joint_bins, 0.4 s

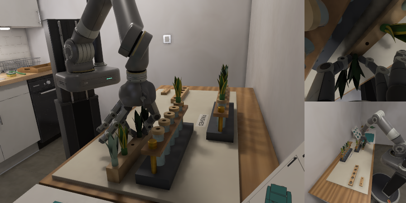R joints -14 43 -29 93 6 68 70, 612 -56 80, -13 5 -99, -39 -92 1, 17, tips 0 -21 175, 30 119 162, 0 19 178, -30 122 160. Torso joints 811. Camera 1143 -422 380, -74 60 -30, 64 77 -5

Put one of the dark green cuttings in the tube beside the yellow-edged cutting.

128 128 128 128 128 128 128 0 128 129 127 128 125 132 128 124 126 128 125 131 128
